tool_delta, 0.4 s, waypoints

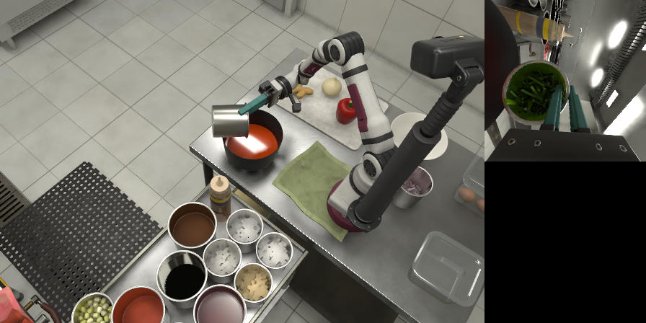R 24 935 708, -77 1 -64, 8 -99 -11, 12. Camera 1156, 2 86 50, 100 -3 0

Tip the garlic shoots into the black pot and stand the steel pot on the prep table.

R516497483480496480488
